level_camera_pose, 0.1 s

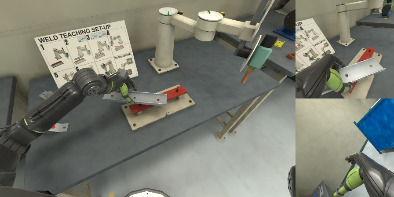R 516 136 195, 71 8 70, 70 -11 -71, 96, tips 15 -12 123, 21 106 124, 4 106 125, -13 107 122, -28 104 102. L -58 461 402, 47 88 -6, -11 -1 -99, 34, tips 15 -13 124, 15 -77 125, 6 -45 63, -10 -43 56, -22 -41 51. Base. Head 10 50. Camera 584, 0 77 64, 100 0 0
R629534299571508570570489429096t500500500i500500500m500500500r500500500l500500500 L486615350547588494489499401034t500500500i500500500m500500500r500500500l500500500 B500500500 E500500

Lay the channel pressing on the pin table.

L493614353547588502505500400018t505455486i506543484 E499500
